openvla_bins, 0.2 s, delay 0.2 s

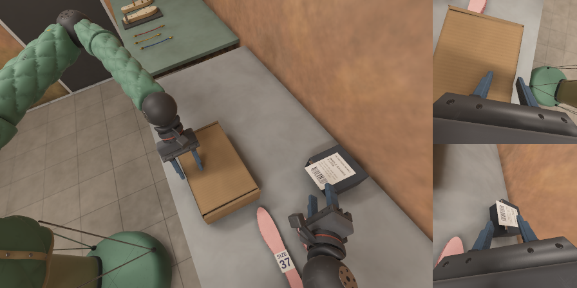R 268 130 522, 32 -58 75, 37 -65 -66, 50. L -77 81 623, 33 82 47, -90 42 -11, 50. Base. Camera 658, -13 -52 -84

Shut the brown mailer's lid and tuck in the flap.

128 128 128 128 128 128 115 128 128 129 126 124 130 116 128 128 128
